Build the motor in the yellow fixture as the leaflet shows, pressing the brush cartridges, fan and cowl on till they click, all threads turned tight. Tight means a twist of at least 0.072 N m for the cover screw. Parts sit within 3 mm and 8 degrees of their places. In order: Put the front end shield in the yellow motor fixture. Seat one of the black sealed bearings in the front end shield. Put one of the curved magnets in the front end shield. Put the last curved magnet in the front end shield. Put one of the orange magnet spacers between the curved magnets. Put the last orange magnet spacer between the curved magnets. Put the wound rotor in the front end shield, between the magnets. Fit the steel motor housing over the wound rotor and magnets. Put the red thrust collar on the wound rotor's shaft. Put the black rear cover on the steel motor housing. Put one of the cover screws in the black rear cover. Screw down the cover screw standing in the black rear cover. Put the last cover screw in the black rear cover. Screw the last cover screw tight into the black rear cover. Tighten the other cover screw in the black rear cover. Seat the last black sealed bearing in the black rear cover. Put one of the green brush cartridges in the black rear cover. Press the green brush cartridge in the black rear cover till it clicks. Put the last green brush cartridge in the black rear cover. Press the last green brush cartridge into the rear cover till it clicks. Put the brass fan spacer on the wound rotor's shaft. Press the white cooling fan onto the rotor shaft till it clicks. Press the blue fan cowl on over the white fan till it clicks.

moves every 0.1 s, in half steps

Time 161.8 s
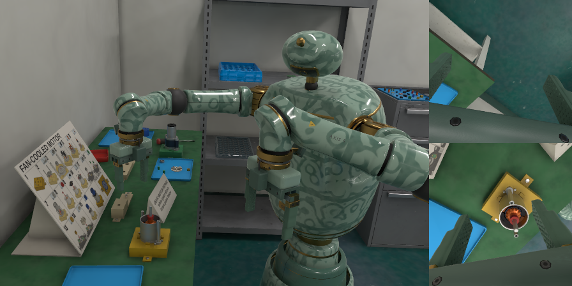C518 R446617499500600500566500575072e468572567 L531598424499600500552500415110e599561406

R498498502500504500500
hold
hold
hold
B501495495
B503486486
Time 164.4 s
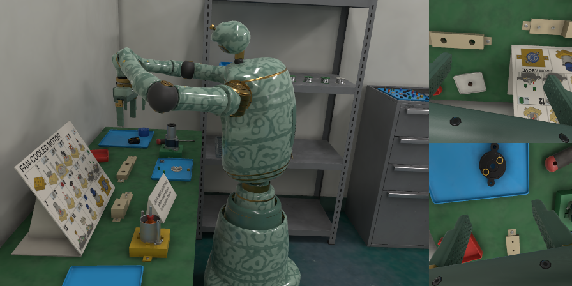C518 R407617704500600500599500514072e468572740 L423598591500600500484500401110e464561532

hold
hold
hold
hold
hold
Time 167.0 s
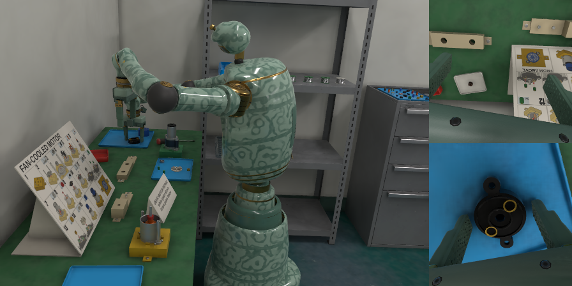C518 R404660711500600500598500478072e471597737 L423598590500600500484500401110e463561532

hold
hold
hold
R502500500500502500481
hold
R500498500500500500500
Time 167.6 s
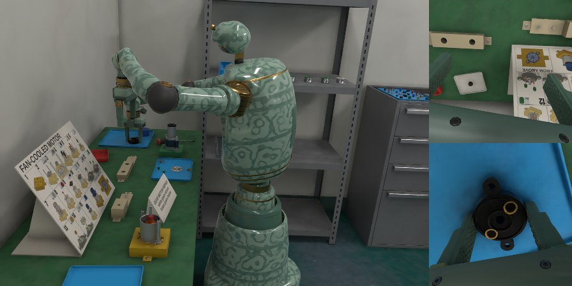C518 R404661711500600500597500478057e471597736 L423598590500600500484500401110e463561532

R500498500
R500490500
R502474500500500500495
R502446502
R500418500
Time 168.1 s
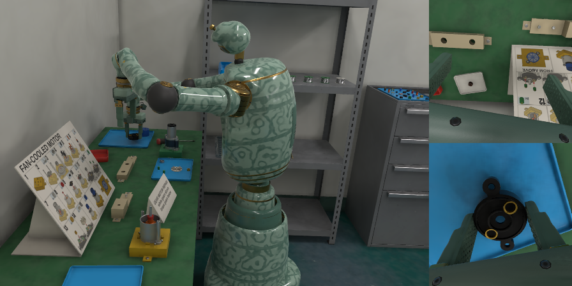C518 R404653711500600500598500478057e471594738 L423598590500600500484500401110e463561532

R500396500
R502380500
R507378486500494500500
R514384462500484500500
R524408431500470500500
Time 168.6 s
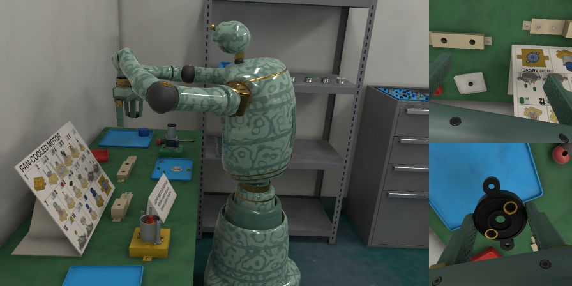C518 R406623706499600500599501486057e469578741 L423598590500600500484500401110e463561532

R533436405500460498500
R539462394500454498500
R537480396500454500500e483494459
R531492414500462500500
R522498440500476498500
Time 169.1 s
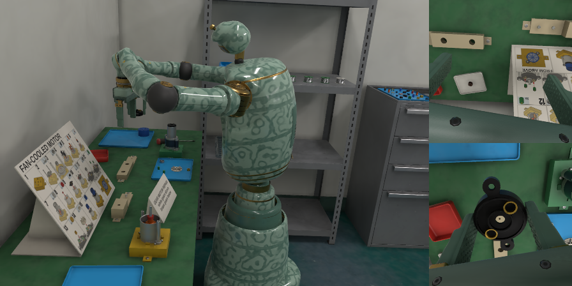C518 R414616681500600501597500523057e465572732 L423598590500600500484500401110e463561532

R511498467498486500500
R506498489
hold
hold
hold
B500501501
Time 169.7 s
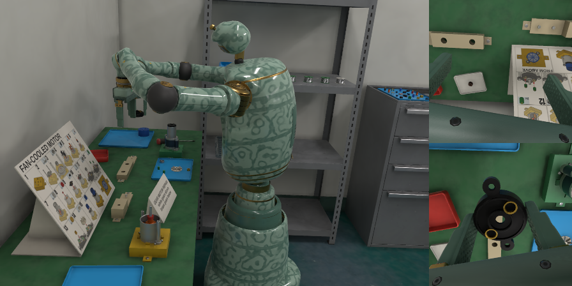C518 R415616678500600500596500527057e464572730 L423598590500600500484500401110e463561532

B499505503
B497510506
R501498496502500500500 B495516509
B494521513
B493526516
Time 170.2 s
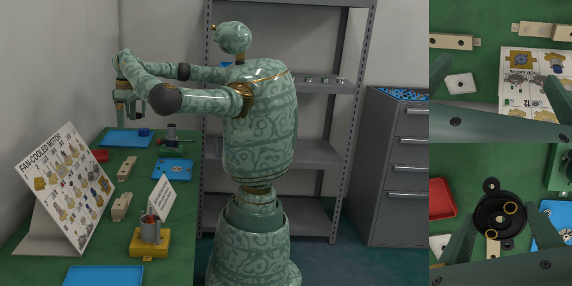C518 R415616668500600500596500529057e463572721 L426598580500600500487500401110e467561524

B491530520
B489535522
B488539525
B487543527
B486546529
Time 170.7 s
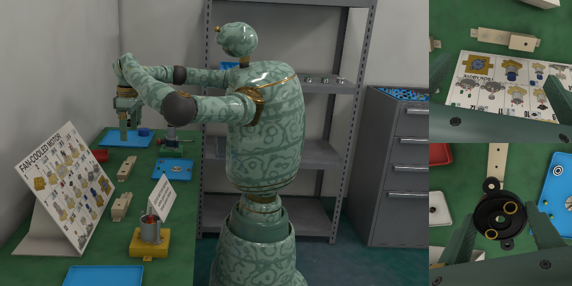C518 R416616636500600500593500537057e459572693 L434598550500600500495500400110e481561497

B485549531
B484550532
B484552533
B483554534
B483555535
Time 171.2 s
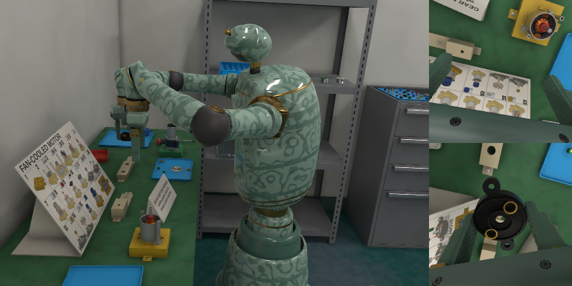C518 R423616592500600500588500548057e459572653 L451598509500600500507500400110e503561461

B483555535
B483554535
B483554534
B484552533
B485550531
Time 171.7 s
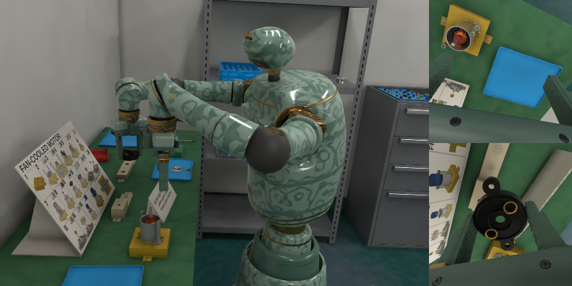C518 R435616546500600500581500559057e463572612 L474598466499600500520500402110e532561427

B485548530
B486545529
B487541527
B489538524
B490533521
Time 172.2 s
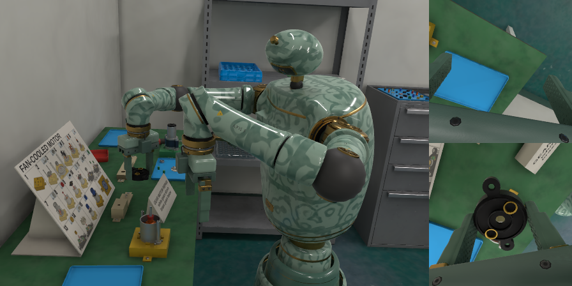C518 R450616510500600500574500567057e471572578 L496598435499600500530500405110e558561402

B492529518
B493524515
B494519512
B496514509
B498509505
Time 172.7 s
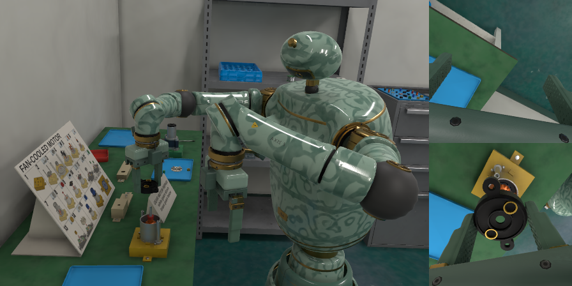C518 R459616493500600500571500571057e476572562 L509598420499600500535500406110e572561390

hold
hold
hold
hold
hold
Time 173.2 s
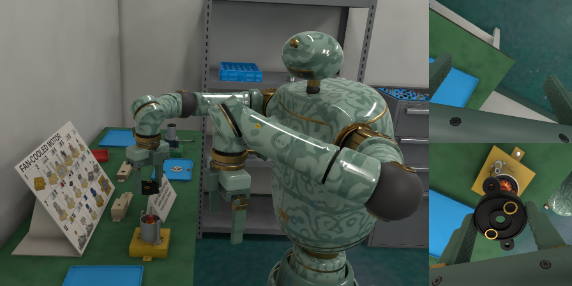C518 R459616492500600500570500571057e476572561 L510598420499600500535500406110e573561389

R506506501
R509516502500498500500
R508532500
R506544501
R504540499
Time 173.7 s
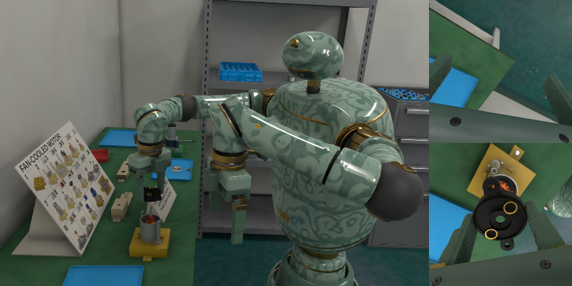C518 R460621492500600500570500572057e476576561 L510598419499600500535500406110e573561389

R502526502
R502512502
hold
hold
R500498500
hold
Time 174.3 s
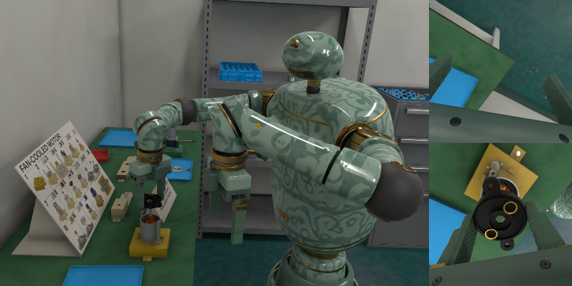C518 R460626492500600500570500572057e476578562 L510598419499600500535500406110e573561389

R500502500
R498508502
R498510502
R500510502
R500510500
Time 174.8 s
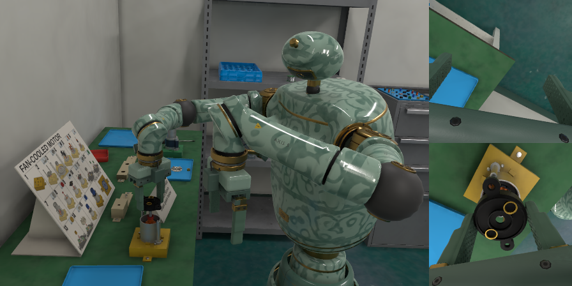C518 R460629492500600500570500572057e476580562 L510598419499600500535500406110e573561389

R500510500
R502510500
R502510502
R502510502
R500510500
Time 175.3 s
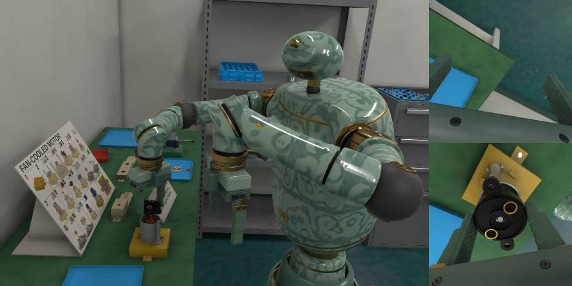C518 R460632492500600500570500572057e476582562 L510598419499600500535500406110e573561389

R500508500
R500508500
R502510502
R502510502
R500510500
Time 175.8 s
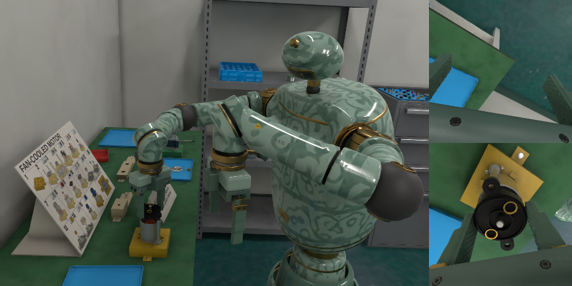C518 R460635492500600500570500572057e477583562 L510598419499600500535500406110e573561389

R500510500
R502510500
R502510502
R502508502
R500508500
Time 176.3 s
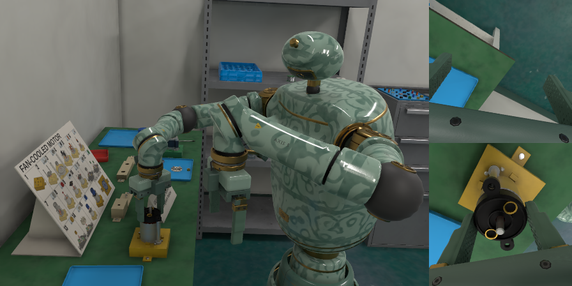C518 R460638492500600500570500572057e477585562 L510598419499600500535500406110e573561389

R500508500
R502506500
hold
R500500502
R500500502
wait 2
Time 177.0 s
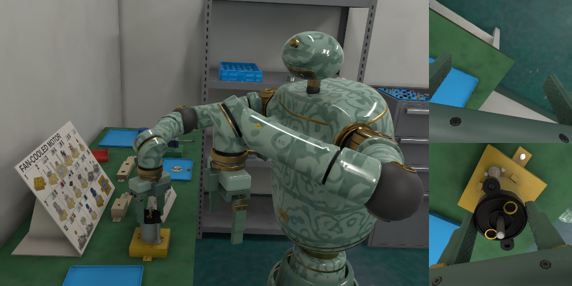C518 R460639492500600500570500572057e477586562 L510598419499600500535500406110e573561389

R502500500500498500510
R502500500500498500509
R500500500500500500500
hold
R502490502
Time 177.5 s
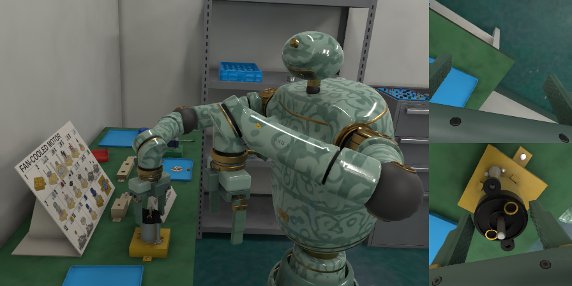C518 R460639492500600500570500572066e477586562 L510598419499600500535500406110e573561389

R502478502
R500464500
R500452500
R497438505500500500497
R493422514
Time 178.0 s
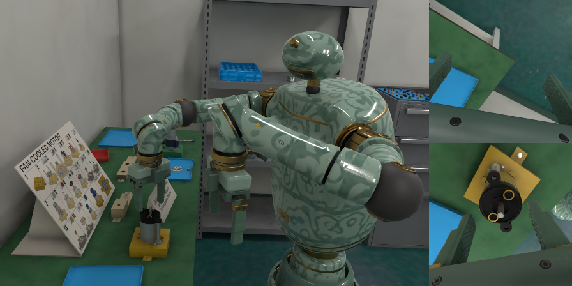C518 R460627492500600500569500572063e476580562 L510598419499600500535500406110e573561389

R480426541500500500492
R459448576
R446472601500500498491
R440486611
R440494611502500500492
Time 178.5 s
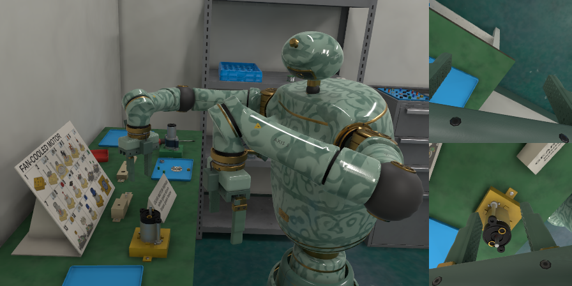C518 R447617515500600499569500572038e474572579 L509598420499600500535500406110e573561389

R441498609
R441504609500500500492
R443510606500500500500
R447522597500500500493e511514553
R453538588e511524543
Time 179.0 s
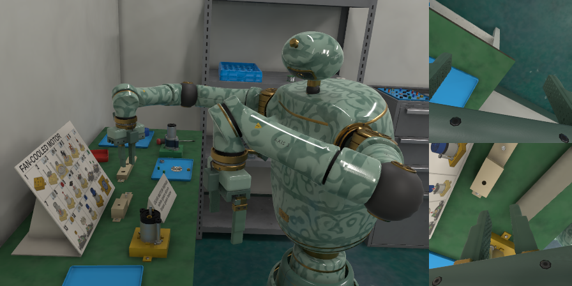C518 R433620542500600499569500572023e477572597 L510598420499600500535500406110e573561389

R461558574502500502497
R469572558
R480582539
R487586525
R495576513
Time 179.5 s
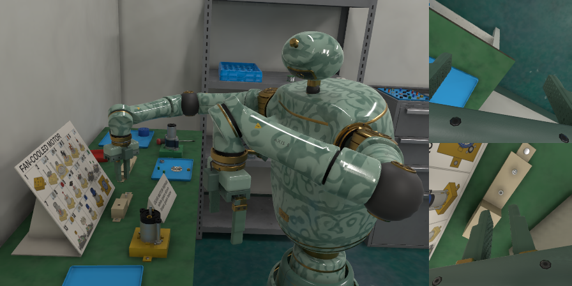C518 R426641554500600500569500572020e479581603 L510598419499600500535500406110e573561389

R499556504
R500532500
hold
R502502500
hold
